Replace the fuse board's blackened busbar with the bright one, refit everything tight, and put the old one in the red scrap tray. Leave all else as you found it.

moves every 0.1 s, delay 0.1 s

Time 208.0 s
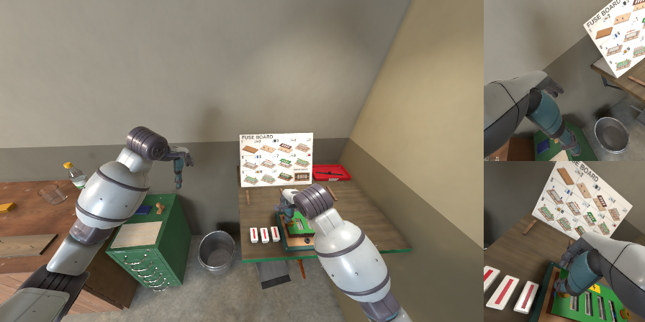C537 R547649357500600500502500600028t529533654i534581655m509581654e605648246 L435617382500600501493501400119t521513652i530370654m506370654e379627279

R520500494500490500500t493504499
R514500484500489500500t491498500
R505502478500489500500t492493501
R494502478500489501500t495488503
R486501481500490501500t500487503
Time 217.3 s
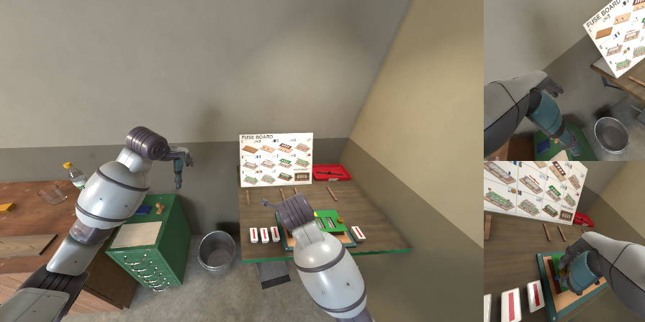C537 R548650346500600501560499580011t518544652i535573654m509579655e586657242 L435617382500600501493501400119t521513652i530370654m506370654e378627279

Rt500501500i500499500m500499500
Rt500499500i500501500m500501500
hold
R501500499t500499500i499501500m500501500
Ri499501500
Rt500496500i499504500m500504500
Ri500504499
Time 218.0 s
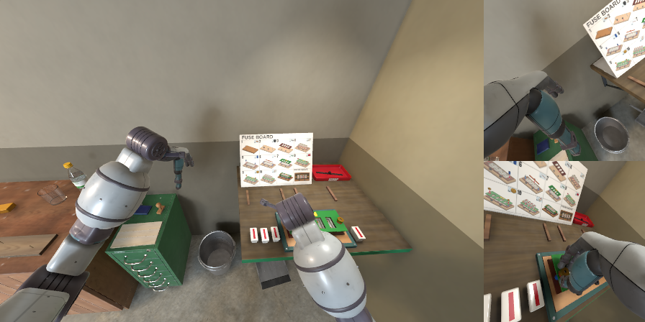C537 R548650346500600501560499580016t517542652i535575654m509582655e586657242 L435617382500600501493501400119t521513652i530370654m506370654e378627279

Ri500504499
Rt500499500m500500499
R500500500499490500500m500498500
R501501500499468500500m500497500e541487487
R502501500499450501500i500499500
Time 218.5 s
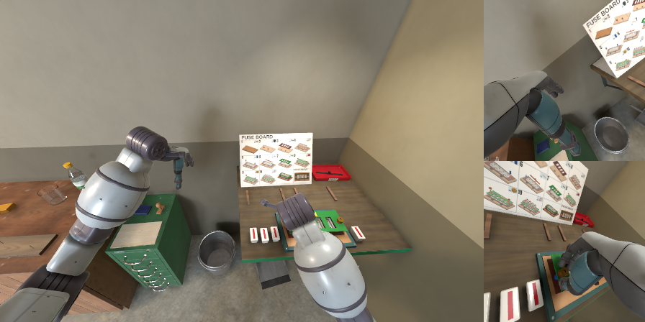C537 R548650346500600500552500585022t517539652i535580654m509584655e593655240 L435617382500600501493501400119t521513652i530370654m506370654e379627279

R503500499500444502500t502498501i499501501
R502500499499443502500t503497501
R502499500499443502500t504497501
R502498501499443503500
R502499502499444504500
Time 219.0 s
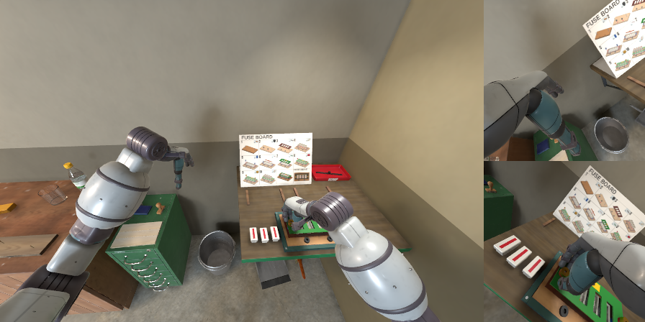C537 R549650347503600500456501590025t520536653i534581654m509582655e626636239 L435617383500600501493501400119t521513652i530370654m506370654e378627279

R503499502500454503500
R502498501500474503500t500503500i500498500m500497500
R500499500t500505500i500495500m500494500
hold
Rt500504500i500495500m500498500
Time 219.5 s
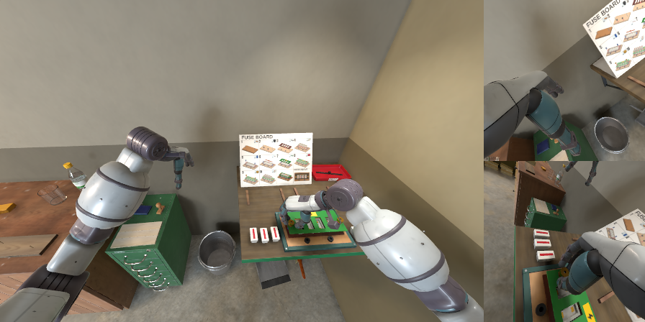C537 R549650347500600500416500555019t521539653i534578655m509579655e633628245 L435617383500600501493501400119t521513652i530370654m506370654e378627279

Rt500504500i500495500m500500499
Rt501502500i500499500m500497499
Rt501511496i499495498m500492497
Rt502517494i498492497m499489496
R500500499500508500500
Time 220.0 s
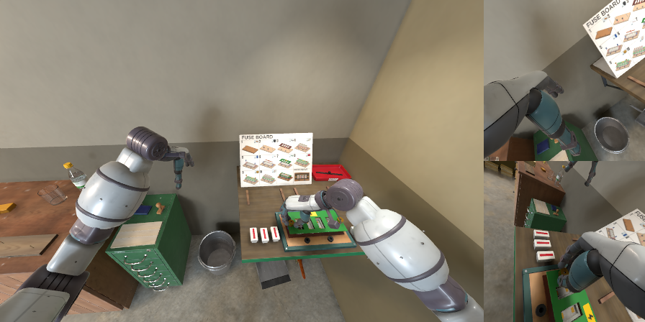C537 R549650347500600500417500555014t521542653i534575654m509577655e633628245 L435617383500600501493501400119t521513652i530370654m506370654e378627279

R499500499500527499500t502518494i498491497m499489496e488516484
R498501499500545499500t503521493i498490496m500488495
R498500499501554499500t505524491i498489496m500486494e462537480
R498501499501557499500
R499501500501558498500t508524492i498491497m499483493
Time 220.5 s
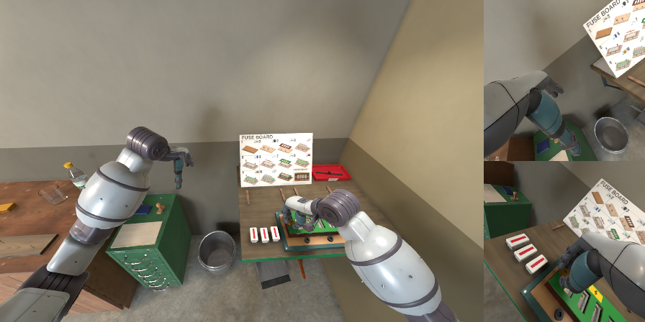C537 R549650347499600500476500597012t516543652i534572653m510580655e619642237 L435617383500600501493501400119t521513652i530370654m506370654e378628279

R500500500500558498500t510523493
R500500500500558498500
R500499500500551498500
R500499499500531497500t514522492m497481492
hold
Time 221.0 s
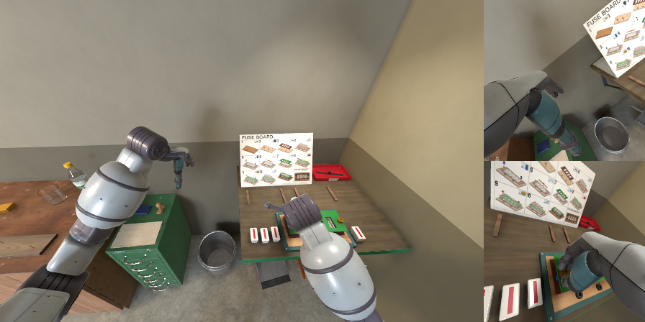C537 R548650346499600501559500581010t513545652i534570653m510580656e589656242 L436617382500600501493501400119t521513652i530370654m506370654e379627279

hold
R503499498499501499500t517521493i498494498
Rt511514496i499496499m499487495
Rt502503499i499499499m500497499
Rt499500500i500500499m500501500
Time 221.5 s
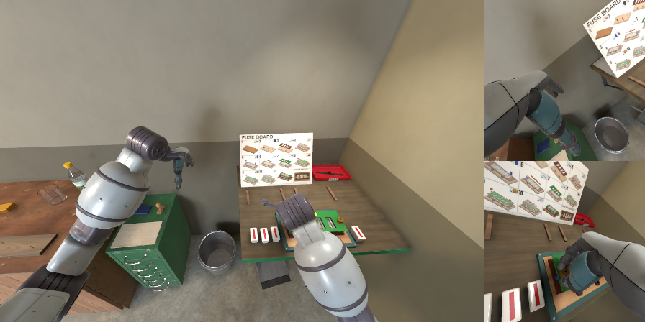C537 R548650346500600501560500580010t514545652i534571654m508580656e588656242 L435617382500600501493501400119t521513652i530370654m506370654e379627279

Rt499499500i499500500
Ri499501500m500501500
Rt501499500i499501500
Rt501496500i500504500m500503500
R503500499t504493501i499507501m500503499
Rt505493501i499509501m501503498
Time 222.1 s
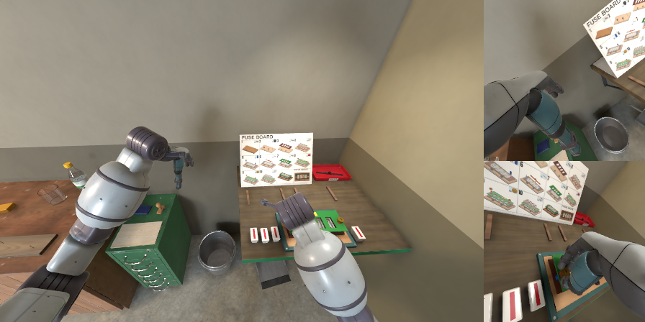C537 R548650346500600500560500580019t514540652i535575654m509584656e588656243 L435617382500600501493501400119t521513652i530370654m506370654e379627279

Rt506495501i499509501m500499499
R501497499t504497501i499507501
R500487500t503495501i500506500m500502500
R498480500500499500500t502492501i500506500m500506500
R492481499500494500500t501489500i500507500m500510500
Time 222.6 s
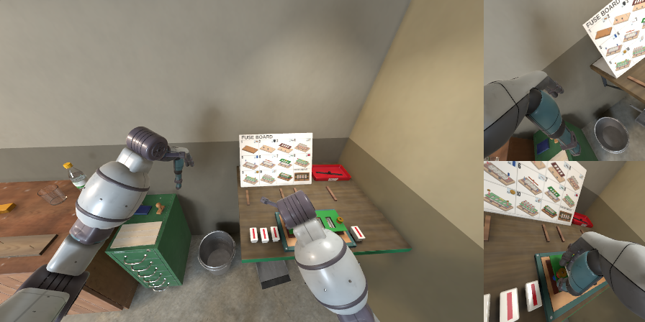C537 R548645346500600500560500580034t521532654i533587655m509587655e587656246 L435617383500600501493501400119t521513652i530370654m506370654e378627279

R484488497500489500500t501488500i500509500m500511500e505496508
R476494496500485500500t500488500i500510500m500511500
R469499494499484500500i500508500
R465502494499483501500t500495500m500503500
R463503494500483501500
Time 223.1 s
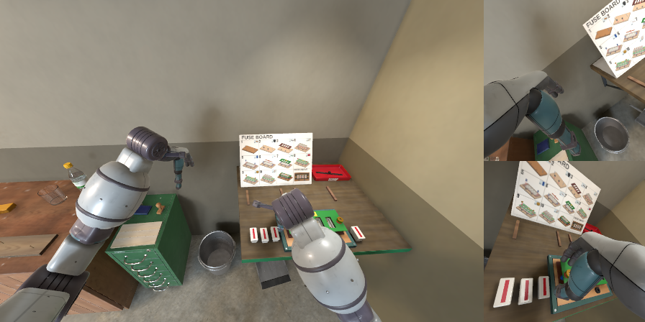C537 R535642344500600500538500593062t521517654i533599655m509600655e587655248 L435617383500600501493501400119t521513652i530370654m506370654e378627279

R463504494500483501500
R463506493500484501500e497500502
R464508494500484501500
R465511494500483501500
R469515495500484501500
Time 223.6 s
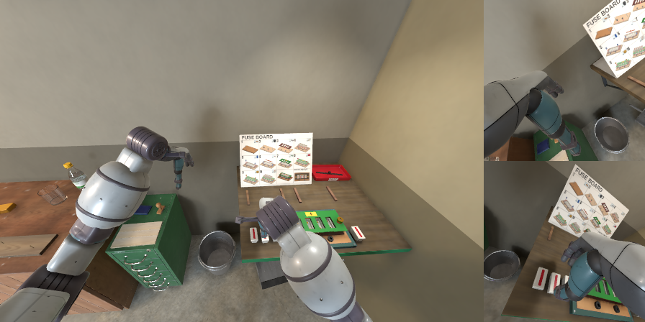C537 R516645340501600500509499600063t521516654i533600655m509600655e585655249 L435617383500600501493501400119t521513652i530370654m506370654e378627279

R475519495499486501500
R486519497499490501500
R495516499500494501500
R500509500
hold
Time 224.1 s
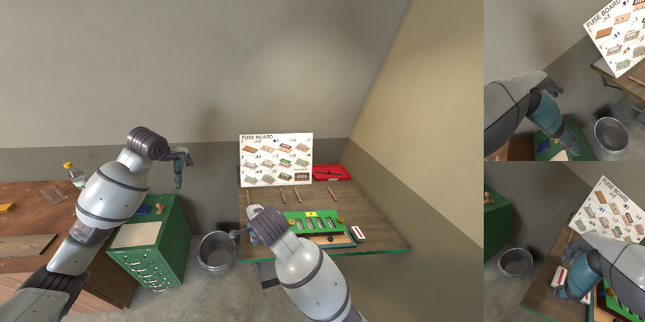C537 R509653339501600500493500600063t521516654i533600655m509600655e587655246 L435617383500600501493501400119t521513652i530370654m506370654e378627279

R500500500
hold
R500502501
R501507501
R502511501500501500500
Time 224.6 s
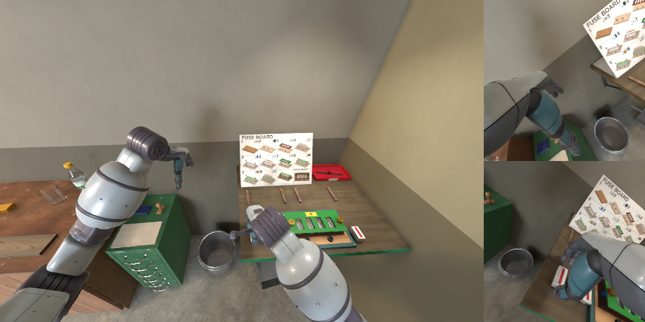C537 R509654339500600500493500600063t521516654i533600655m509600655e587656245 L435617383500600501493501400119t521513652i530370654m506370654e378627279

R502511501
R501508501
R500505500
hold
hold
